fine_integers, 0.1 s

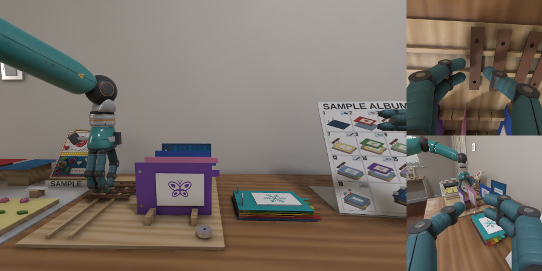R 636 -15 213, -21 98 0, 98 21 0, 26, tips 0 -22 146, 12 21 146, -12 21 146. L 433 542 51, 1 0 -100, 83 56 1, 25, tips 0 22 146, 12 -20 147, -12 -20 147. Base. Head 36 4. Camera 172 53 213, 81 58 -8, 58 -81 0
63643,-1505,21303,-10466,-12999,-10511,2625,0,-2231,14582,1152,2077,14647,-1151,2131,14647,43255,54237,5142,14682,27651,107,2466,0,2171,14592,1152,-1996,14663,-1151,-2016,14653,0,0,0,6198,770

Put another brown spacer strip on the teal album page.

63651,-1495,21289,-10466,-12997,-10510,2602,0,-2242,14579,1152,2088,14642,-1152,2157,14680,43256,54237,3542,14686,27640,110,2479,0,2201,14601,1152,-2016,14619,-1152,-2033,14611,5,-15,1,6195,773
